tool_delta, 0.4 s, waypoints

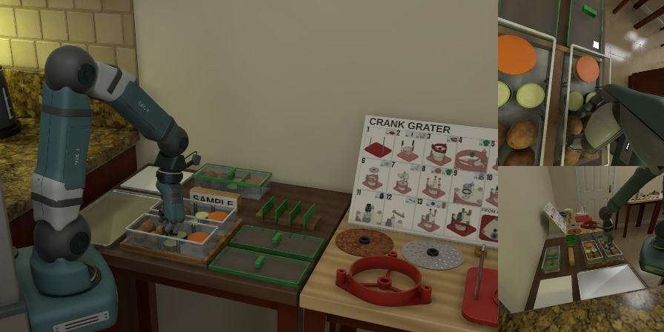R -220 753 1443, -40 83 38, 33 52 -79, 23, tips 16 20 124, 15 71 125, 6 45 64. Base. Camera 797, 0 38 93, 100 1 0

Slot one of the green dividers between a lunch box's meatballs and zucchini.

R499498493500500499501t500501500i500504500m500500501
